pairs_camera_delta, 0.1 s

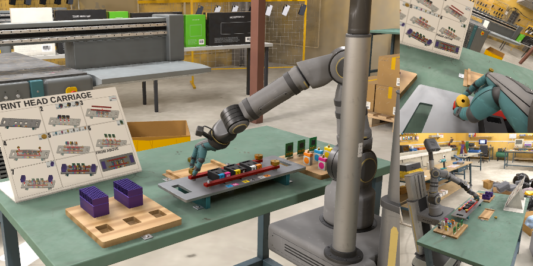R -18 107 1486, -38 92 12, -27 -23 94, 13, tips 13 22 105, 13 58 105, 5 38 53. Base. Camera 1390, -1 -97 -26

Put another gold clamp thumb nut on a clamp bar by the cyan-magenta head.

position x=-1 y=-4 z=-2 rotation rx=+3.3 ry=-3.7 rz=-7.7 grip=+4 thumb thumb_x=+0 thumb_y=-4 thumb_z=+0 index index_x=+0 index_y=+3 index_z=+0 middle middle_x=+0 middle_y=+0 middle_z=+0 | base forward=+0 left=+0 turn_left=+0.0
